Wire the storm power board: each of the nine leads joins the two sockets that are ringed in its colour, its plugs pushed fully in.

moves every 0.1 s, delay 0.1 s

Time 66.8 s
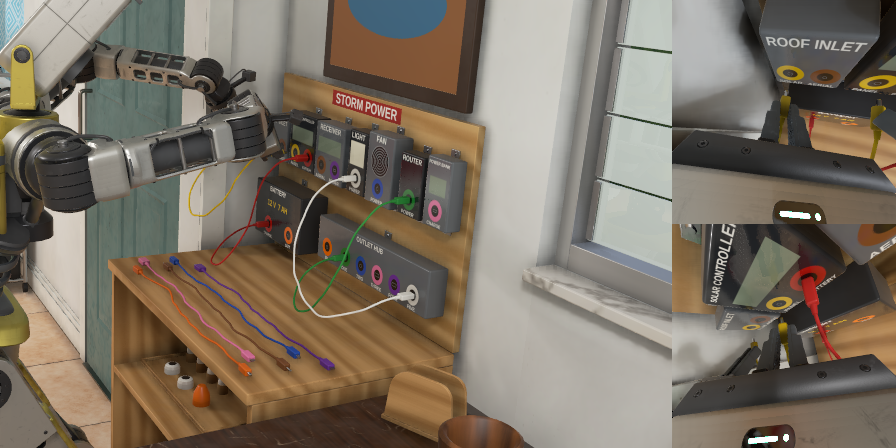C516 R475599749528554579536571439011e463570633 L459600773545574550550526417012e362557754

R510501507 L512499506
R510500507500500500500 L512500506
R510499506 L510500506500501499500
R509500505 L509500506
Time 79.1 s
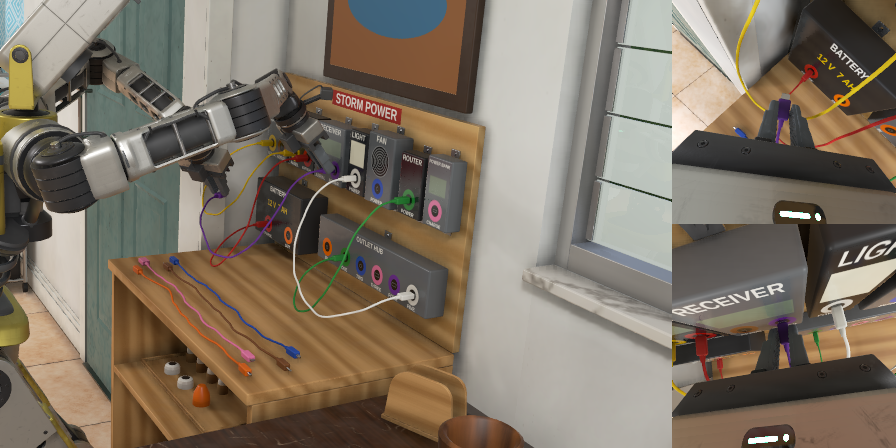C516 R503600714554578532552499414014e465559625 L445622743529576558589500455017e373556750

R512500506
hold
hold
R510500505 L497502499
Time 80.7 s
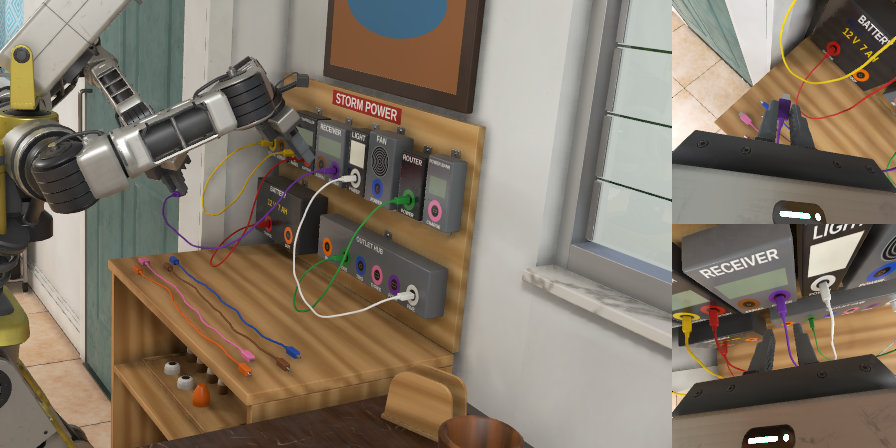C516 R490593707556576534552500414027e466552617 L424620731529577557589500455017e365553752

R496500498
hold
hold
B500500499
B500500493
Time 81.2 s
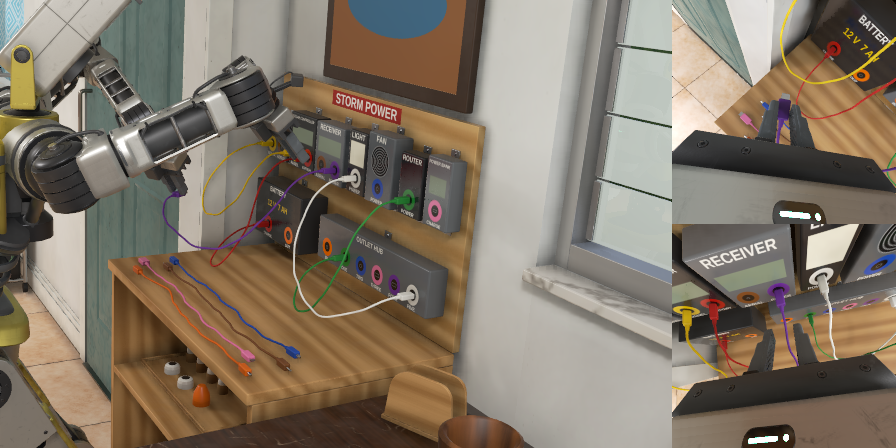C516 R489593706556576533552500414027e466551615 L424620731529577557589500455017e365553752

B500500481
R501500499 B500500466
L501500499 B500500452
R501500498 B500500442
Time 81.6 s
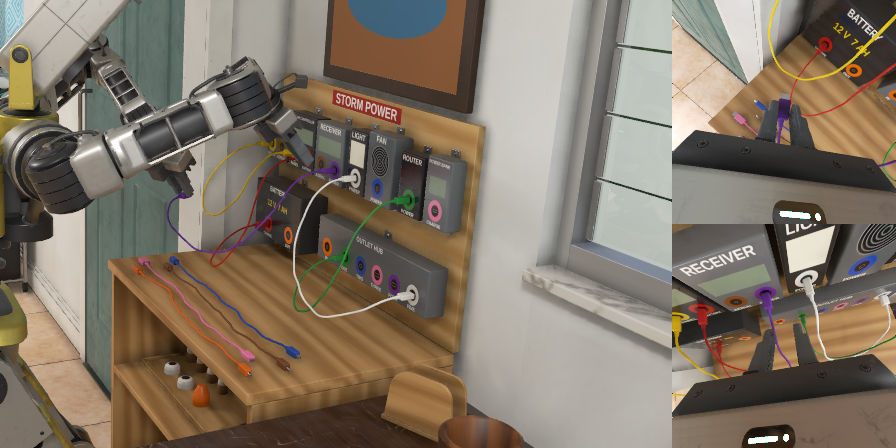C516 R492593699557576530547500412027e465551610 L429620728532577556587500450017e371553751

L501500499 B500500434
L501499500500501500500 B500500428
B500500425
R500500499 L500500500 B500500425
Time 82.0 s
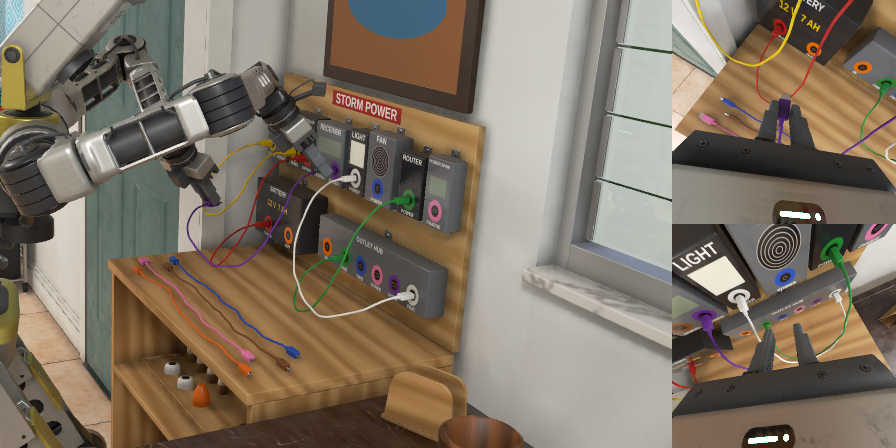C516 R503593673562576519529500404027e459551591 L446620713542577548576500435017e394553748

B500500428
R500500500 B500500434
B500500443
B500500454
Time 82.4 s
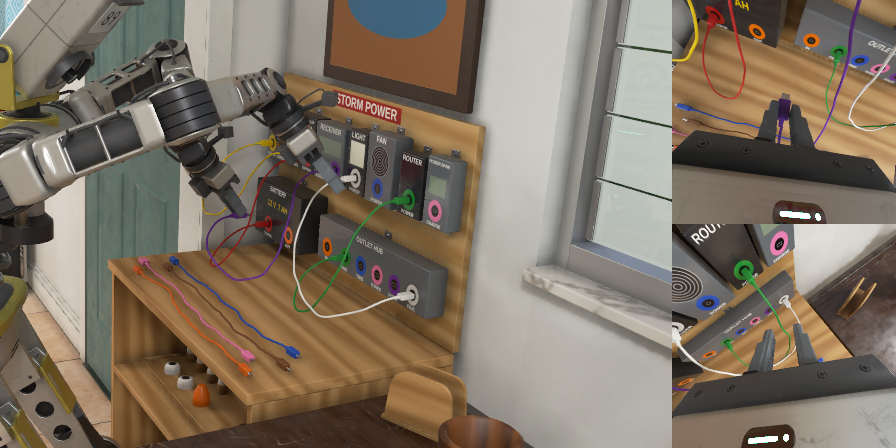C516 R508593642565576505508500400027e448551571 L461620694552577538560500420017e418553739

R500500501 B500500466
L499500501 B500500480
R500500502
L499500501500499500500
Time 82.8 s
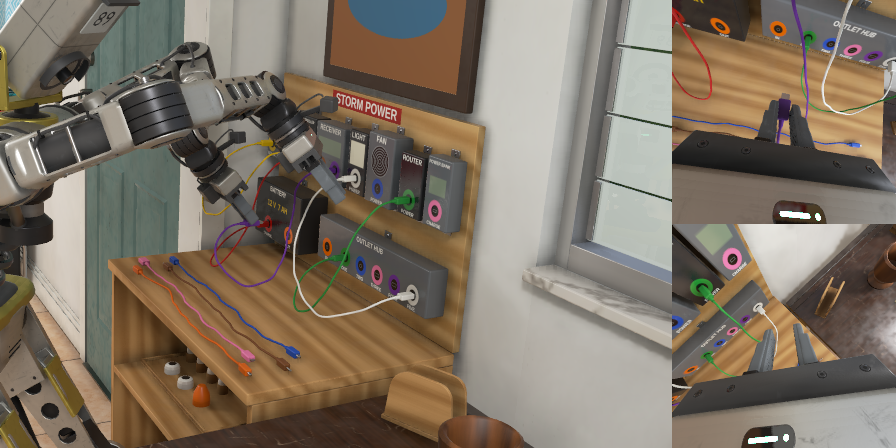C516 R508593626565576499498500400027e441551563 L467620683556577532551500414017e429553732

L500500501
hold
hold
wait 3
R503500494 L505504492
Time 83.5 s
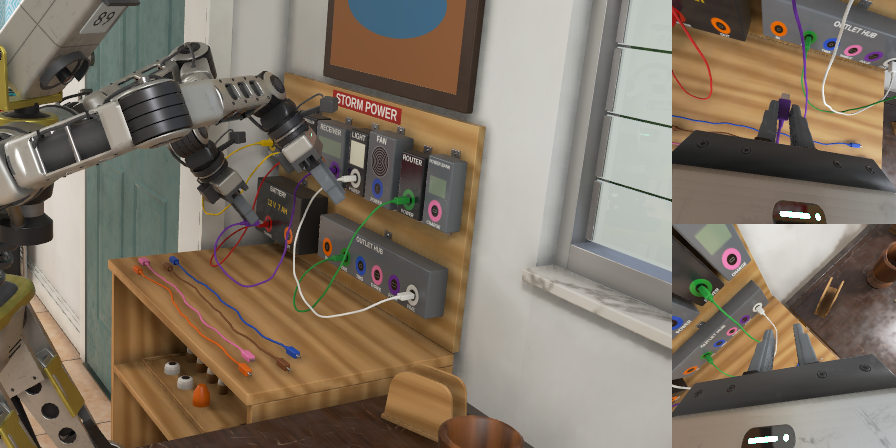C516 R508593627565576498498500400027e441551563 L467620683555577533551500414017e429553732

R507500487 L511508482
R513501477 L519513470
R516501472 L524516462
R518500469 L527518458
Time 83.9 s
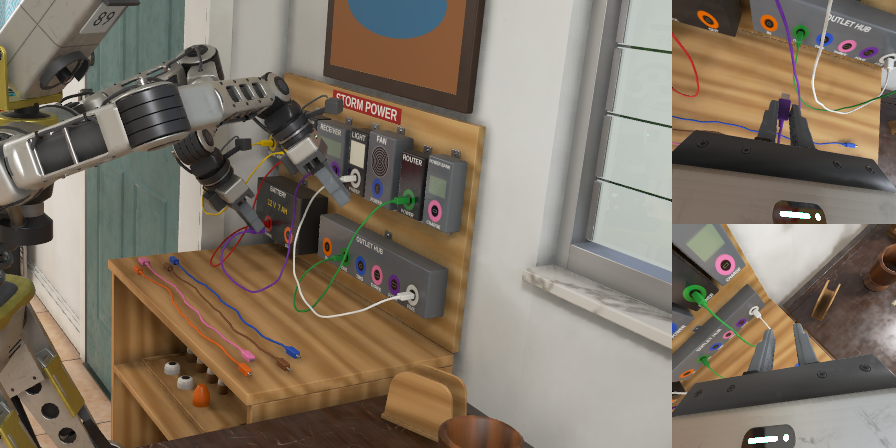C516 R511593622565576498498500400027e441552560 L472623676555577533552500414017e435554724

R517500469 L527519457
R517500469 L527519457
R517500469 L527519458
R518500469 L528518458
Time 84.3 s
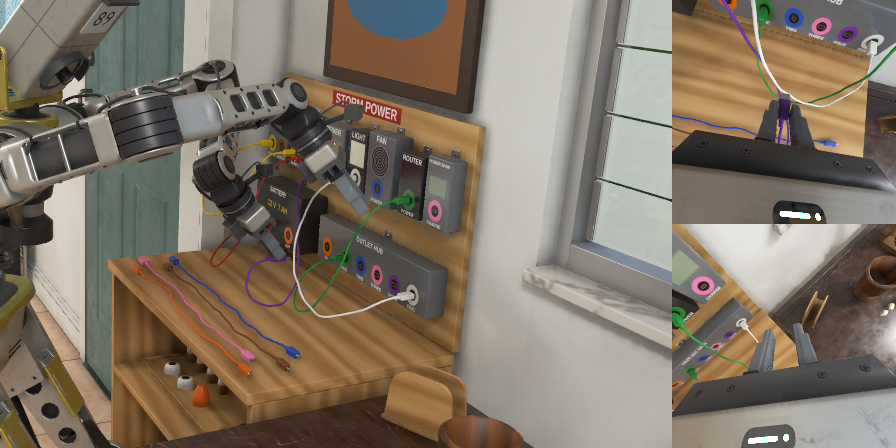C516 R519593609565576498498500400027e439555553 L484631659555577533552500414017e446560706

R517500471 L528518459
R513500476 L531515469
R509500483 L535511483
R505500492 L541506504
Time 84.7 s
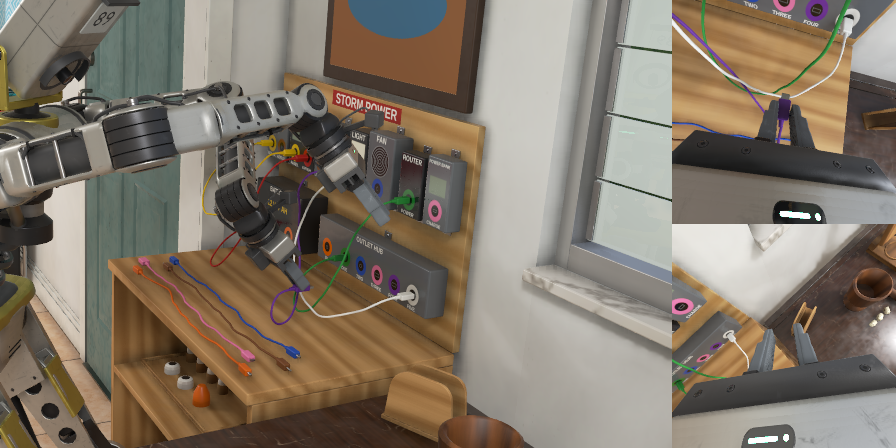C516 R526593597565576499498500400027e439558548 L496639642555577533552500414017e450568689

L545502519
L548499527
L546499527
L540499524
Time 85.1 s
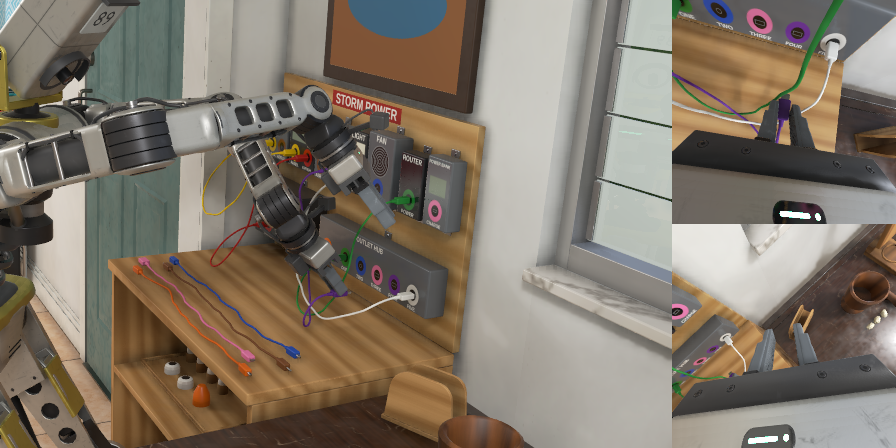C516 R528593595565576498498500400027e439558547 L514641648555577533552500414017e451573688

L532500519
L520499511
L509500505
L503500501
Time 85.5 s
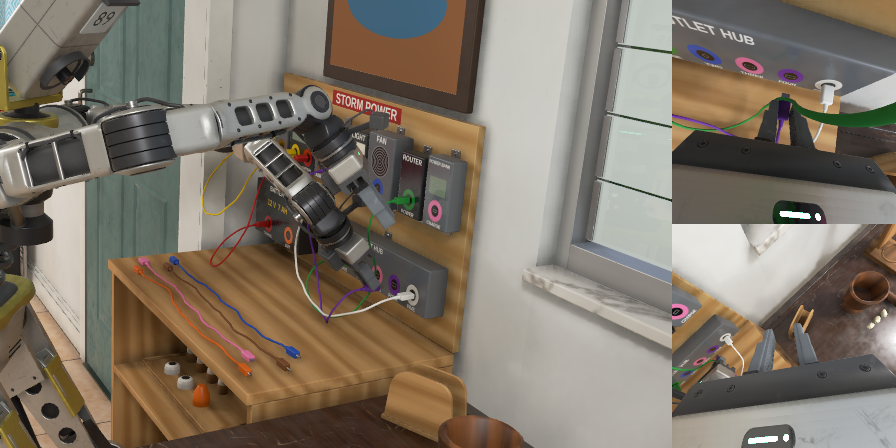C516 R528593595565576498498500400027e439558547 L528641656555577533552500414017e451576689

L501499501500500499500
hold
hold
L500500500
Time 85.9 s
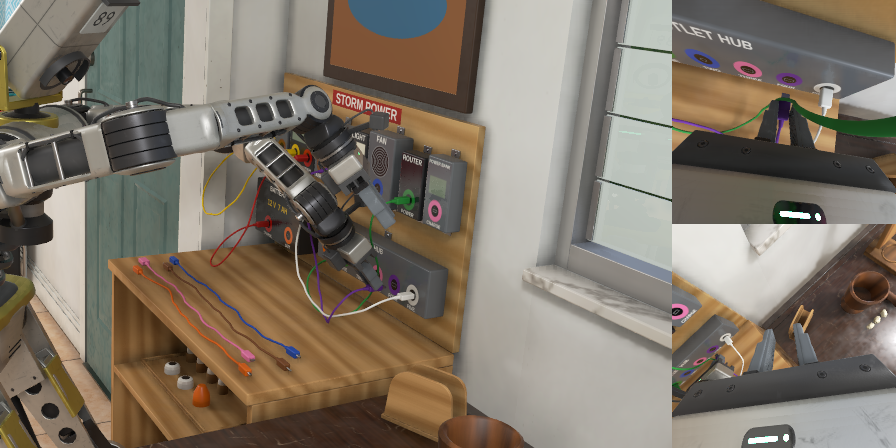C516 R528593595565576498498500400027e439558547 L529640657555576533551500414017e451576689

hold
hold
L504500502
L508500504500500501500
L511500505
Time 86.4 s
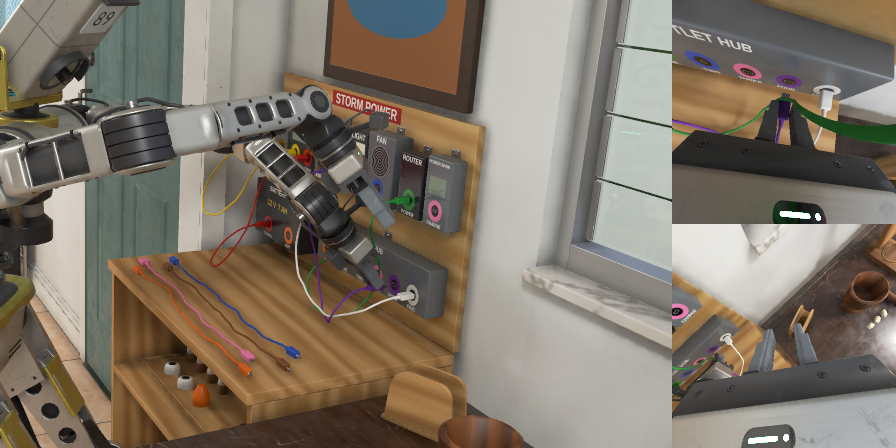C516 R528593595565576498498500400027e439558547 L530640657555576533552500414017e451576689

L511499505
L510500506
L509500506500500499500
L509500506
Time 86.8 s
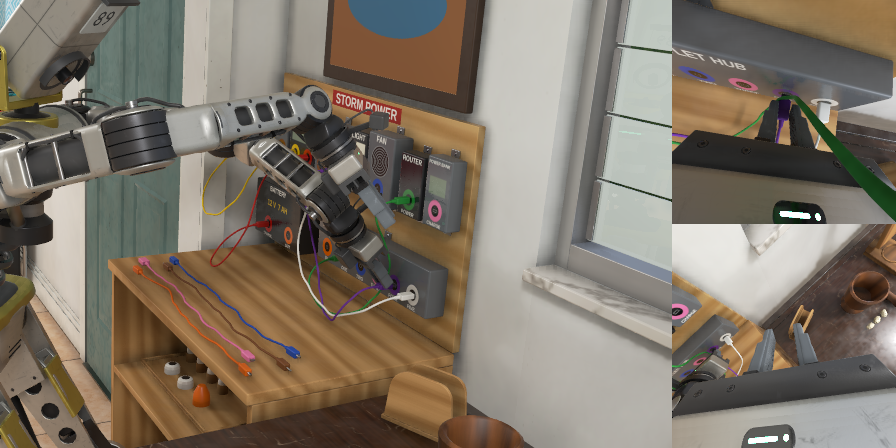C516 R528593595565576498498500400027e439558547 L534640659555577533551500414017e452578687

L512500507501500498500
L514500508
L514500508
L513500508
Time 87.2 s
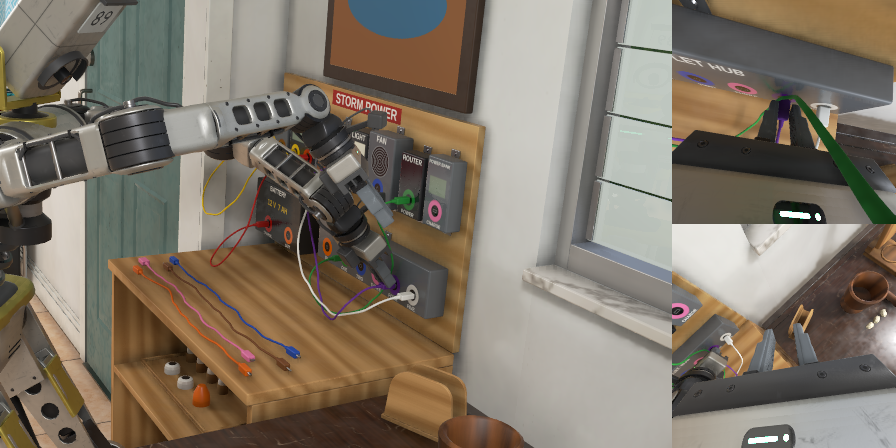C516 R527592595565576498498500400027e439558547 L535640660554577533552501414017e452579686

hold
hold
L509500505
L507500504501500497513
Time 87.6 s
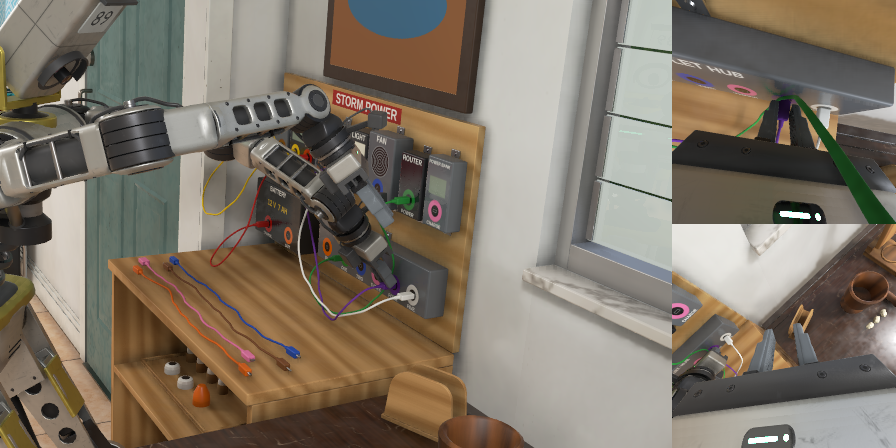C516 R527592595565576498498500400027e439558547 L535640660554578533551501414017e452580686

L505500503
L502499501
R500500500 L496498499
L494494497
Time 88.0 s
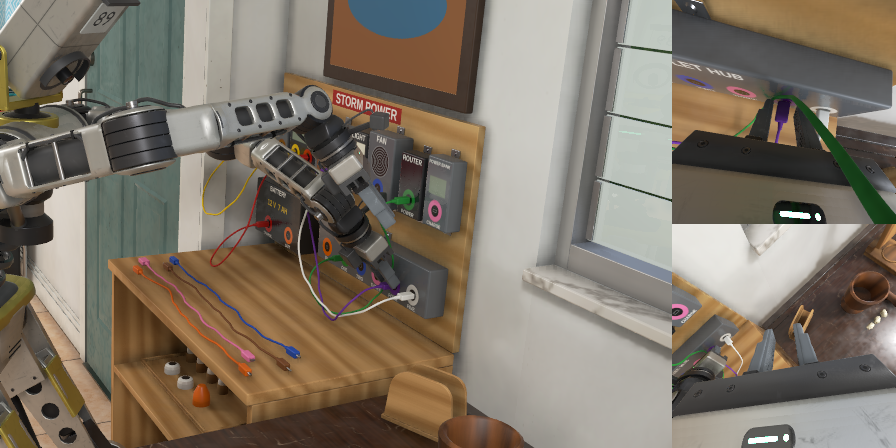C516 R528593595565576498498500400027e439558547 L536640661555576534552501414030e452579686

L488488493
L481485489
L471487483
L461491478
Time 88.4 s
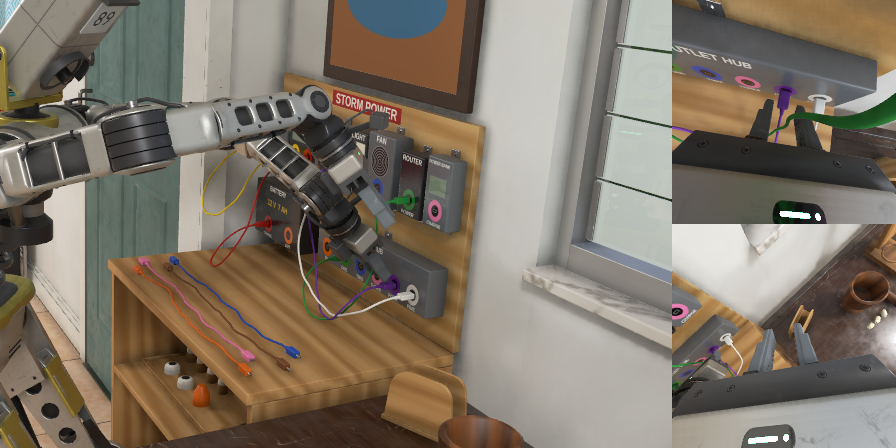C516 R528593595565576498498500400027e439558547 L530635657556576534551500414030e451575689

L456494475
L454494475e497483495
L453495474
L455495474
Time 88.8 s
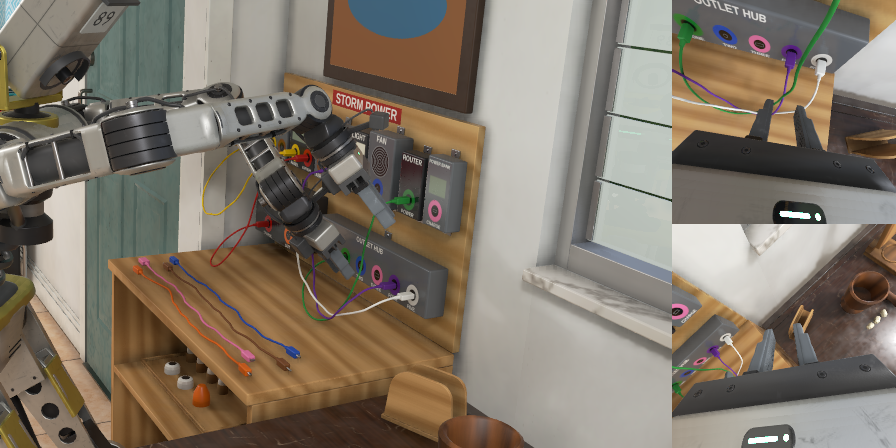C516 R528593595565576498498500400027e439558547 L511632646556576533551500414030e450567689

L464497479
L475497486
L487499493
hold
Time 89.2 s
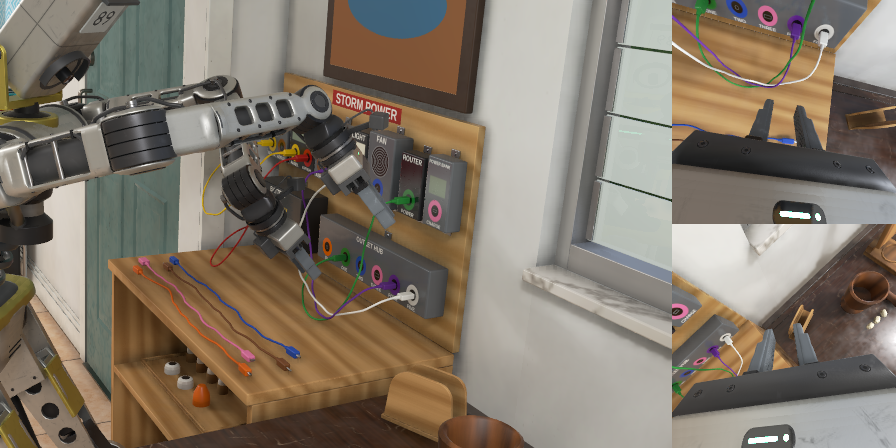C516 R528593595565576498498500400027e439558547 L498630638556576533551500414030e449564685

hold
hold
B500500505
B500500520
B500500537
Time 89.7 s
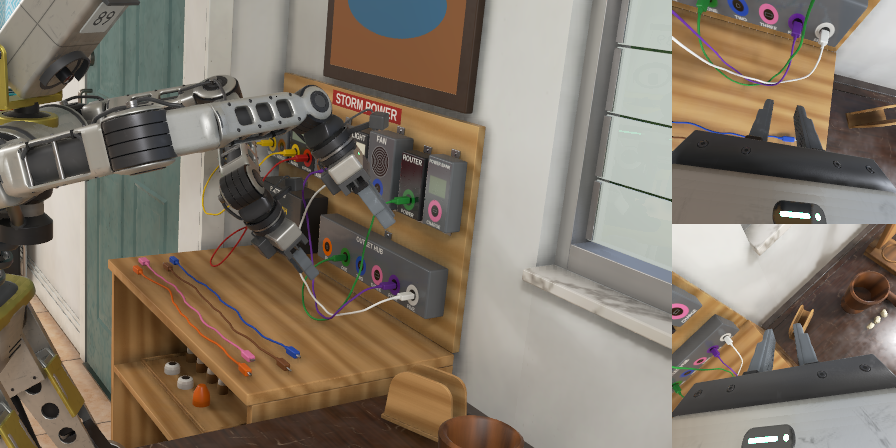C516 R528593595565576499498500400027e439558548 L497630638556576534552500414030e449564685

R501500502 L500500502 B500500546
R500500502 B500500544
B500500530
L500500499
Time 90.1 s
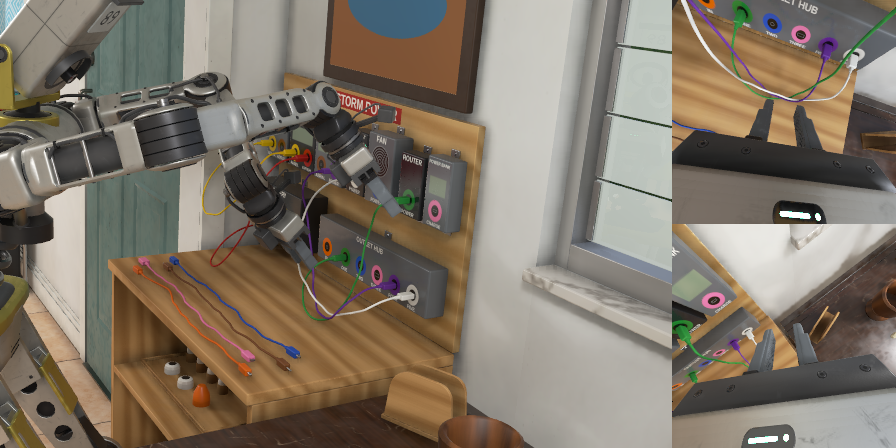C516 R531593616564576506510500400027e449558558 L496631655551576540562500421030e442564695

R500500497 L500500498
hold
hold
hold
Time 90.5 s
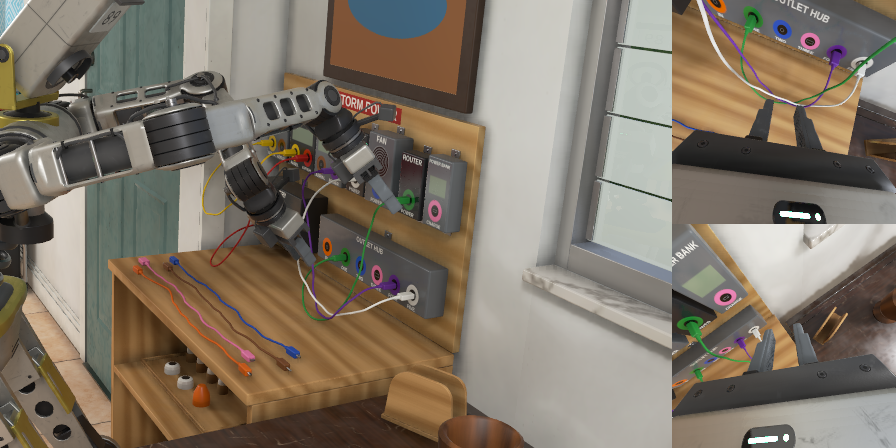C516 R531593618564576508512500401027e450558559 L495631657551576541563500422030e441564696

hold
R500500500
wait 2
R495505501500503500497 L493502506500497500500
R489511501500506500500 L485504514500493500500
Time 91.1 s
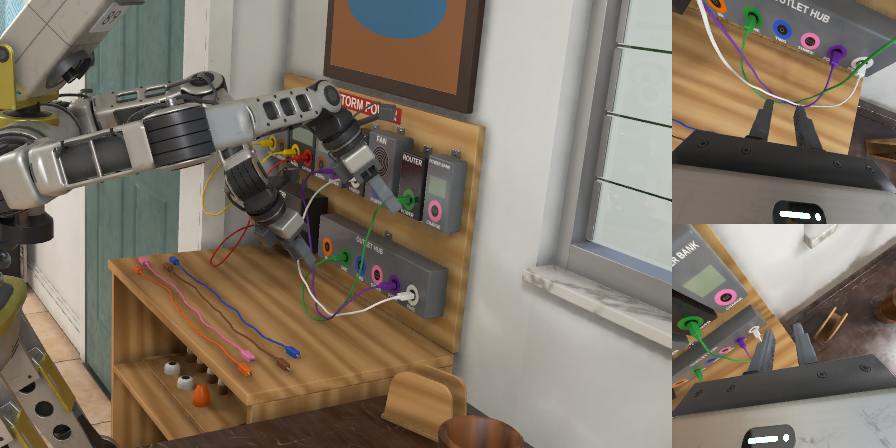C516 R531593619564576508512500401027e450558559 L495631657550576541563500422030e441564696

R481519502500510500500 L476507523500487500500
R476524503500513500500 L468510530500483500500
R473528504500515500500 L464511533500482500500
R472528505500515500500 L463511533500482500500
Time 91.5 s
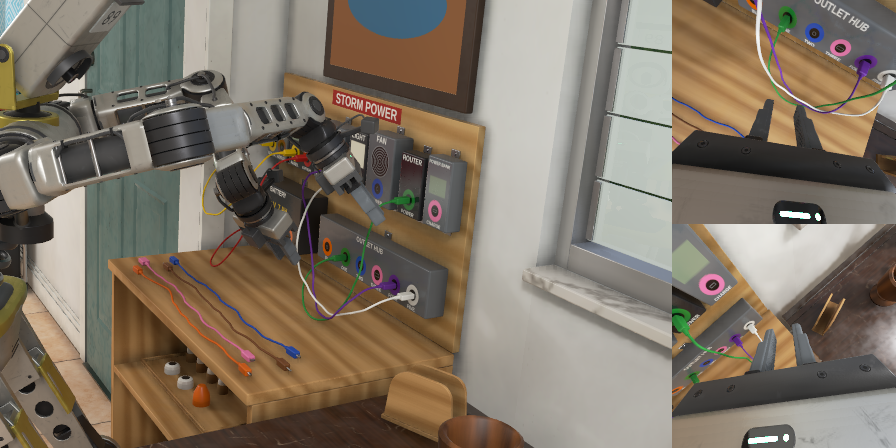C516 R524600619565576499498500400024e450558558 L485633665543576549575500434030e440564701

R472529504500515501500 L463511533500481501500
R472528504500515501500 L463511533500481501500
R472528504500515500500 L463511532500481501500
R472528505500515500500 L463511532500481500500
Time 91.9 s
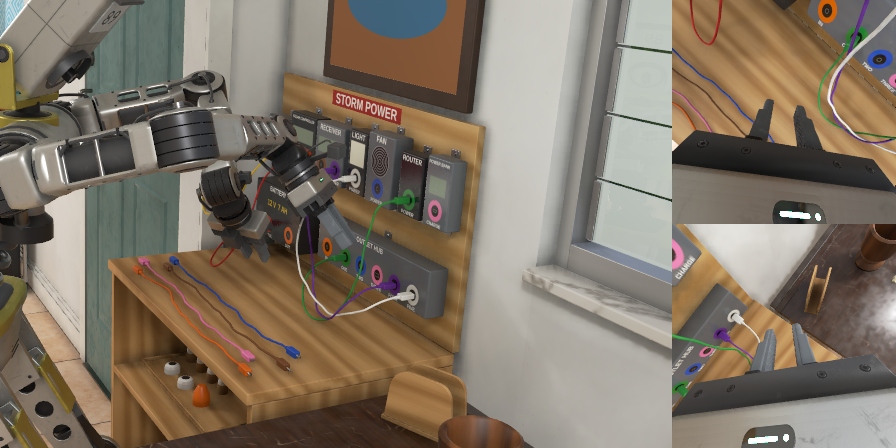C516 R512612620563576485476500403024e452560562 L469638679528576558590500457030e438565711

R472529504500515500500 L463510532500481500500
R471528504500515500500 L463510532500482501500
R471528504500515501500 L462511532501482501500
R471528504500515501500 L462511531500481500500
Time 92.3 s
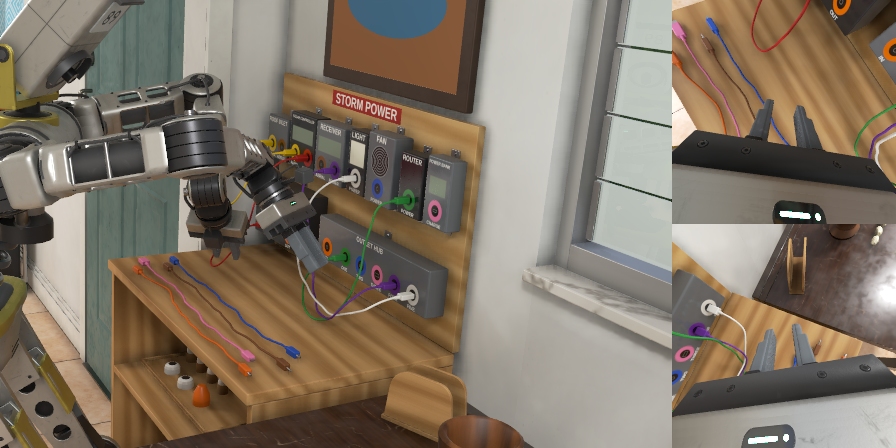C516 R500624622558576471456500410024e454564569 L453643693512577563598500483030e435568721

R471528504500515500500 L463511530500481500500
R471528504500515500500 L463510531500482500500
R471528504500515500500 L463510531500482501500
R471528505500515500500e502517521 L463511530500481501500e478505529
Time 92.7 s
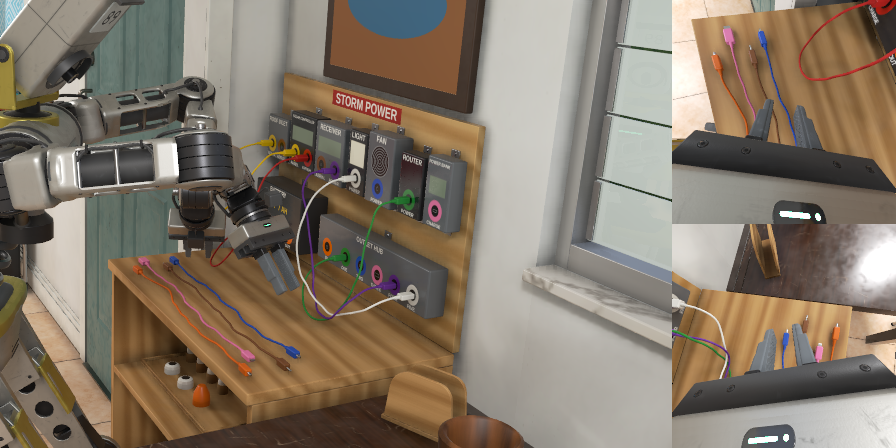C516 R487636623550576459437500422024e456571578 L437647706494577564600499510030e428571733

R471528505501515500500e501511523 L463511530500481500500
R471527504501515500500e500511522 L464510529500482500500
R474527503500514501500e499514519 L463511529500483500500
R479526500500512501500e500518512 L465512529500484500500
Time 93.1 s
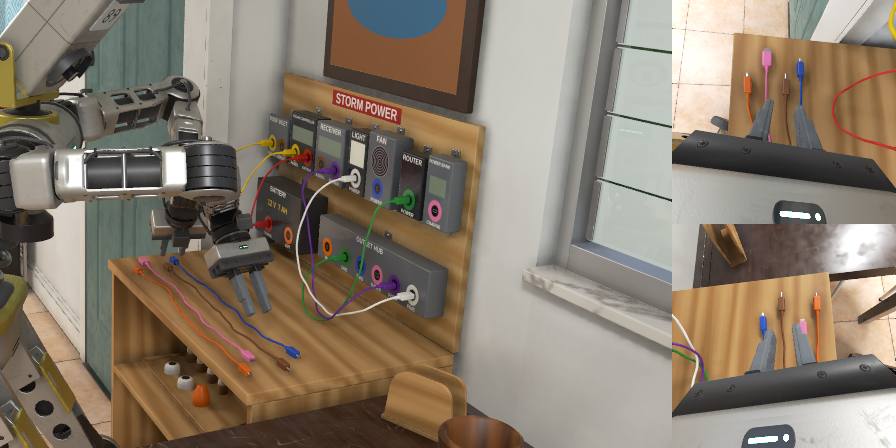C516 R475648625540576450422501438024e457576587 L421652718477577560593500537030e417573746

R489519495500508500500 L472510526500488500500e464510524
R498511491500504500500 L479509521500493501500e467513520
R502508492 L487507514500497501500e476513513
R503502495 L496503508e487506507
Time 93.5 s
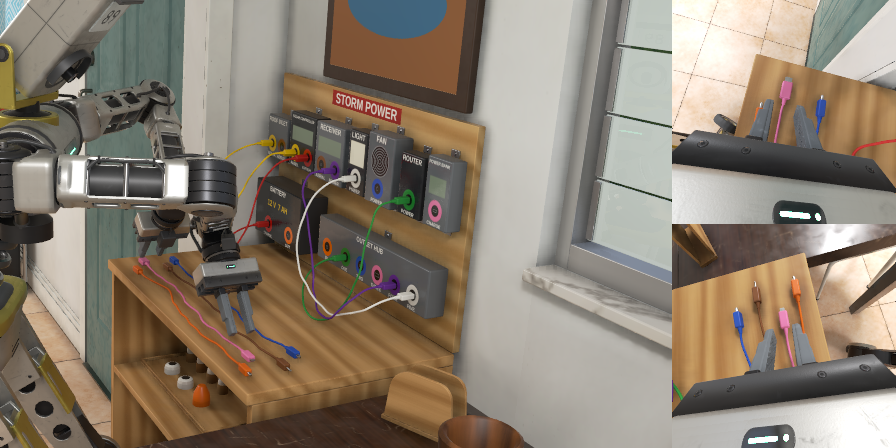C516 R469657623533576444414500449024e456583589 L408657729466577554585500553030e401579756

L499501503e497502501
hold
hold
hold
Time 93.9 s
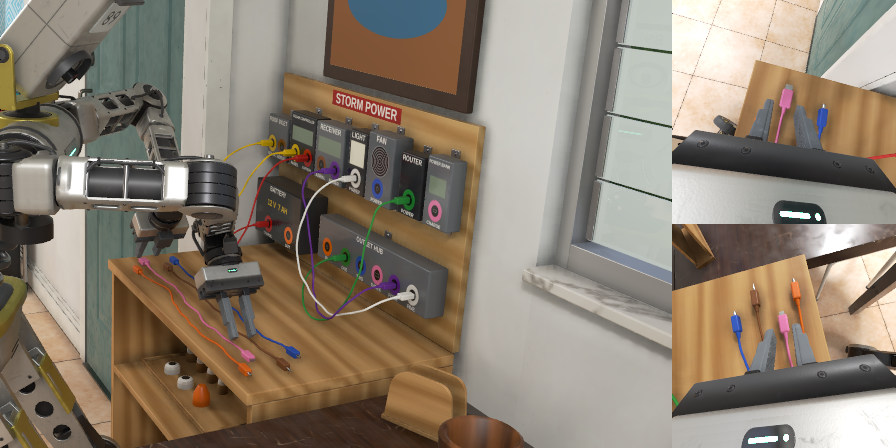C516 R470657622533576445414499449024e457583588 L407658731466577554585500553030e398580758

R501505499 L500506502501501500500
R502509498501500500500 L500511504501502500500
R503511496 L499513507500503500500e495512503
R504510494 L497512508500503500500e491512505
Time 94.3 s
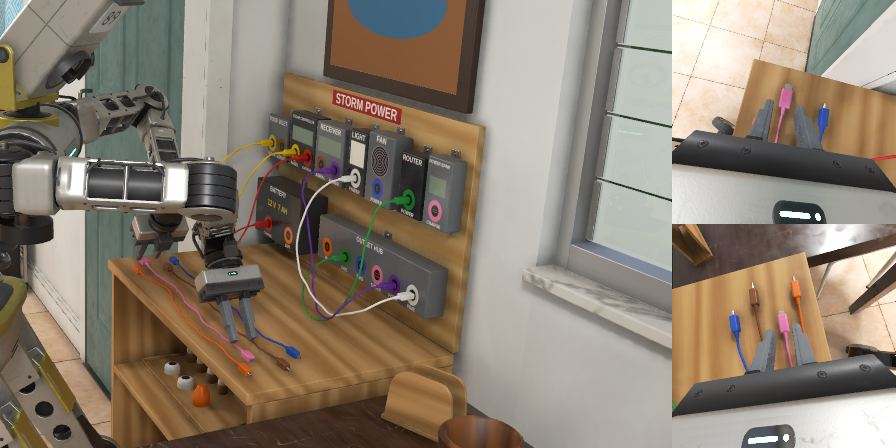C516 R471659622533577445414500449024e457584588 L407660732466576555585500552030e399581757

R505509492e500504496 L495510510e488509505
R505506491e500499494 L495506509e488505505
R504502493 L497502506e492503502
hold
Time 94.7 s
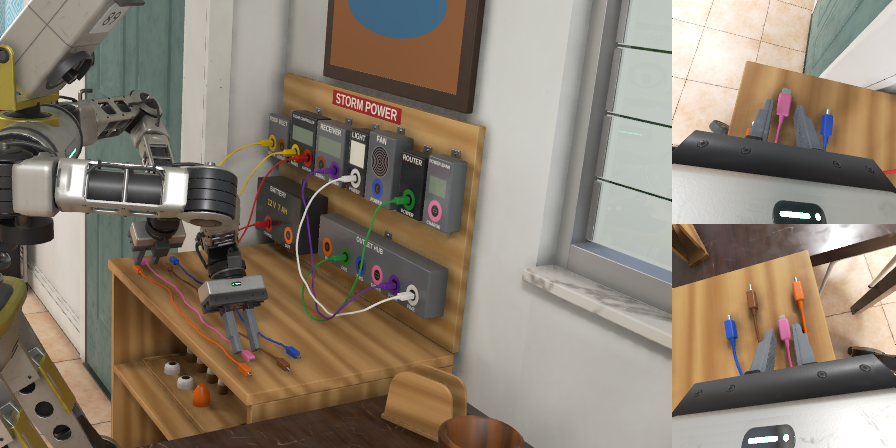C516 R473663618533577445414500449024e457585586 L405664735468576556587500550030e394585759

hold
R500500501500500499476 L500501501500500500470
hold
hold
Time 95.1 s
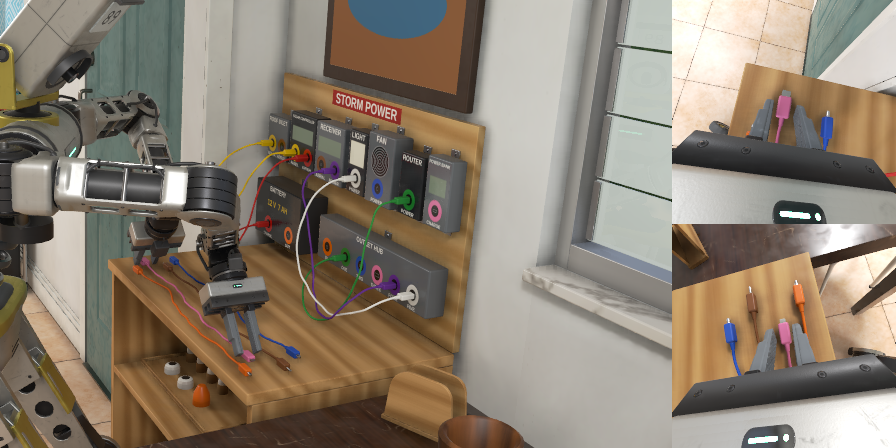C516 R473663618533577445414500449019e457585585 L405664736468576556587500550025e393585760

hold
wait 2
R498496503 L500497498
R497492505 L502493494
R498487506500498500500 L508488488500502500500
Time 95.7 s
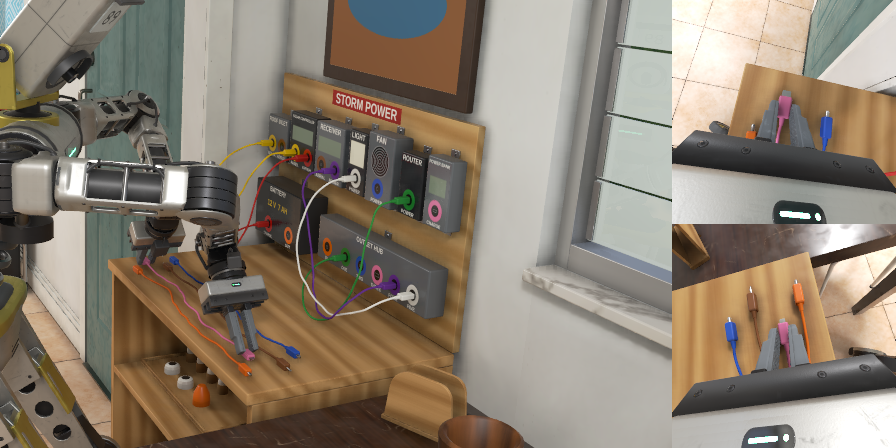C516 R473662619533577445414501449014e457585585 L405663735468576556587500550017e393585760

R502484504500496500500 L515486482500505500500
R510484496500493500500 L523487476500511500500
R517486489500490501500 L530491470500515500500
R522487485500489500500 L533492467500518500500
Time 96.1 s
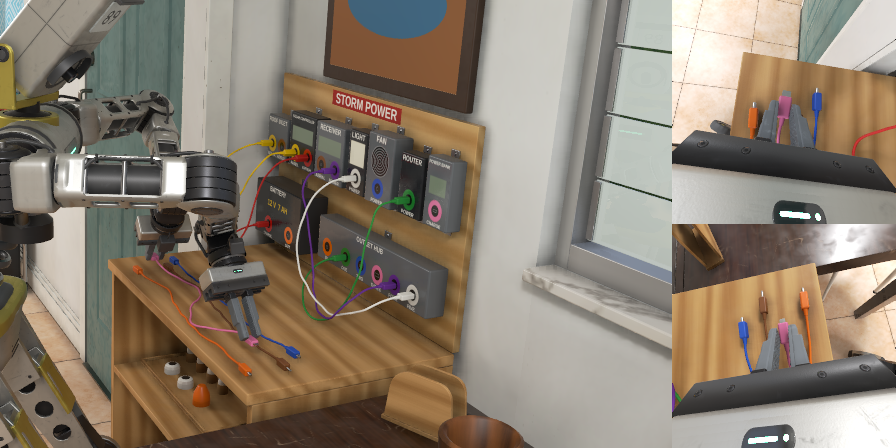C516 R475656619538577448419501442014e457580584 L413658727475576559592500540017e402583756

R523487484500488500500 L535493466500519500500
R522488484500488500500 L535493466499519500500
R522488484500488500500 L535493466500519500500
R522487484500488500500 L535493466500519500500e530489467
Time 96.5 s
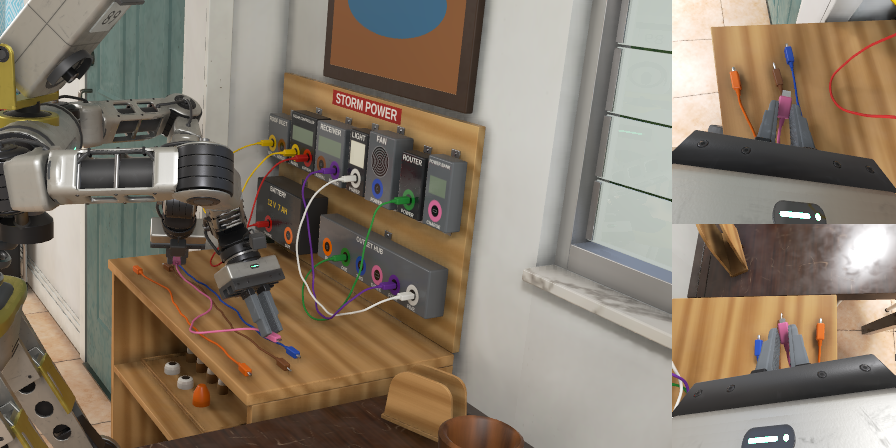C516 R485650612546577455430500429014e457574574 L428655713491576564599500513017e420583744

R522487484500488500500 L535493465500519500500e529481461
R522487485500488500500 L535493465500519500500e524481463
R522486487500488500500 L535493465499519500500
R521483491500488500500 L535493465499519500500
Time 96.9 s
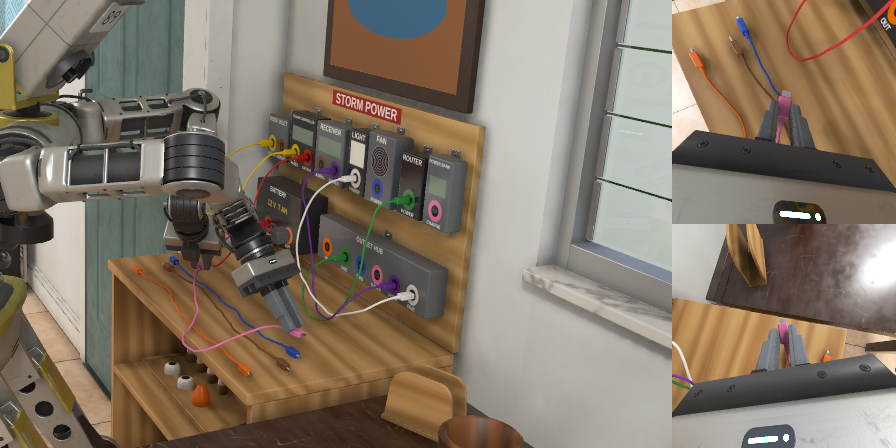C516 R494645606553577464444500417014e454569564 L443651698509576564599501485017e432577728

R521481494500488499500 L535492464499520499500
R522480496500488499500 L534492464500520499500
R522480497500488500500 L534493464500519500500
R522479498500488500500 L535493464500519500500
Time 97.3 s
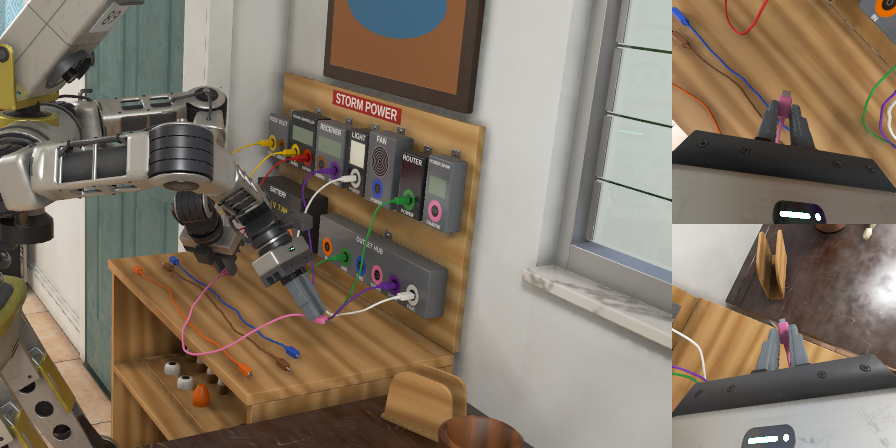C516 R504637604559577474460500408014e451564556 L458648683528576559590500457017e438574716

R521479498500488500500 L535493463499519500500
R520479498500488500500 L534493463499519500500
R520479500500488500500 L534493463499519500500
R517479505500488500500 L534492463500520499500
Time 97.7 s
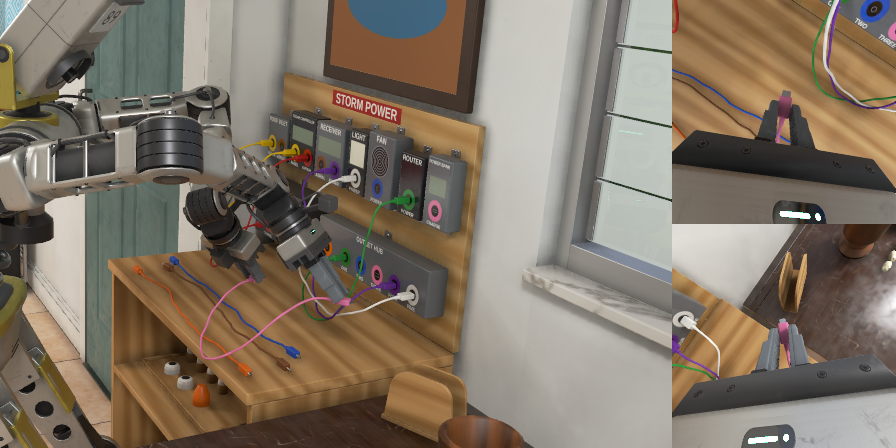C516 R513628603562577485477500403014e448561551 L473645668542577549575501434017e441572706

R513479512500488500500 L534492464500519499500e503503484
R510479517500488499500 L535494471499517500500e502504489
R509479520500488499500 L538496483499514500500
R507479522500488500500 L542497501500508500500
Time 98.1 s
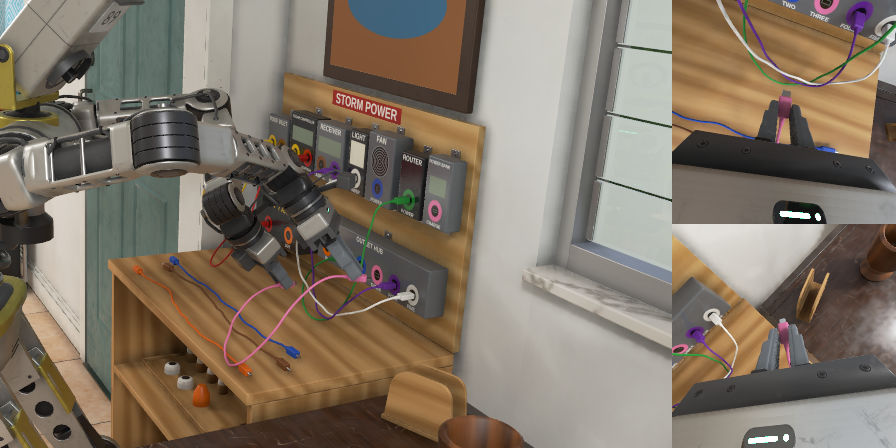C516 R518619608564576497494500400014e447559550 L489642654553577536556500417017e442572699

R507479522500488500500 L545499517500503500500
R506484517500490500500 L548500526
R504489512500493500500 L547500528
R502494506 L541500525
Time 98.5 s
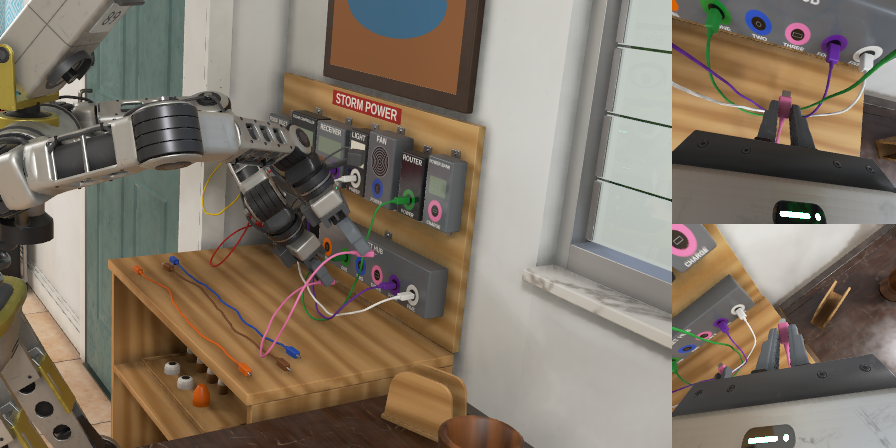C516 R520611616564576507510500401014e447557552 L508642662555577534552501414017e442574700

R500498502500499500500 L533500520
R500500500 L521501512
L510501506
L503500502500500499500
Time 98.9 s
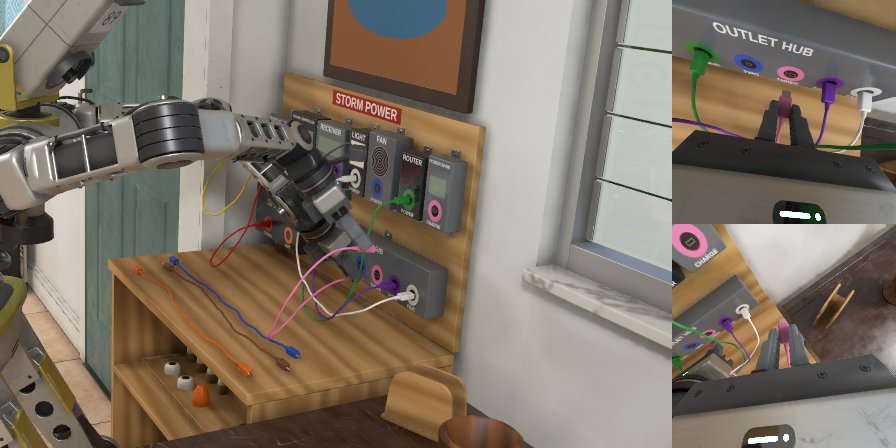C516 R521610618564576508512500401014e447556553 L520642669555577533552500414017e443577700

hold
hold
hold
hold
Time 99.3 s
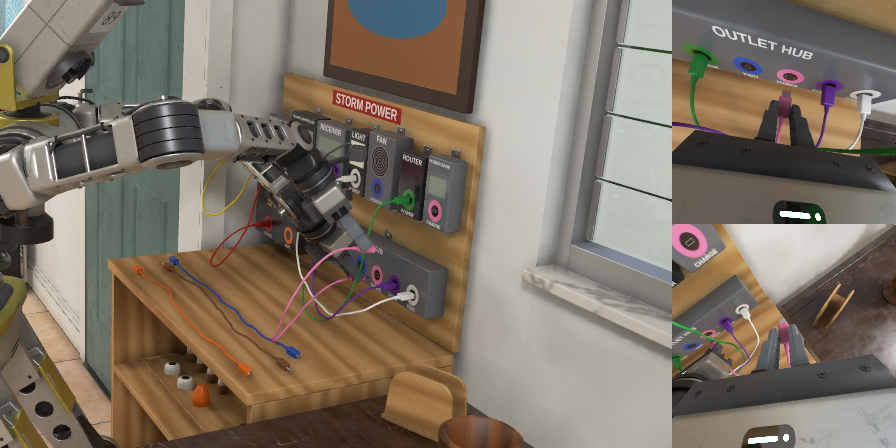C516 R521610618564576508512500401014e447556553 L520642669555576533552500414017e443577701

hold
L504500502
L508499504
L511499505500501500500
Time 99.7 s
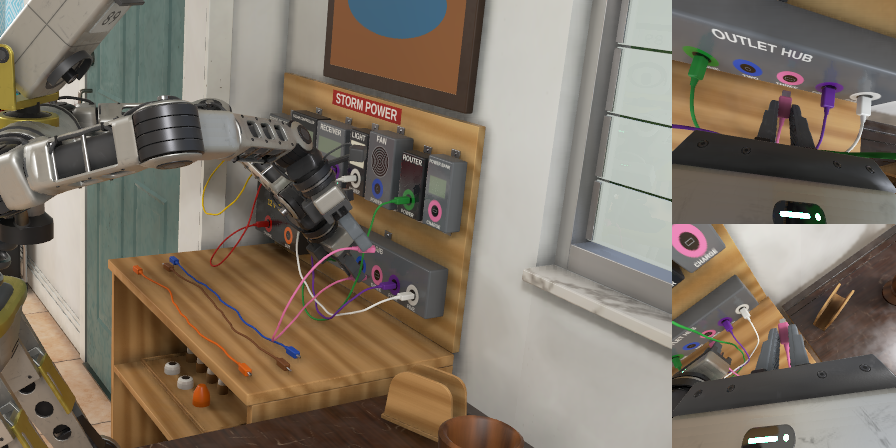C516 R521610618564576508512500401014e447556553 L521642670555576534552500414017e443577700

L511500506
L510500506
L510500505500500499500
L510499505
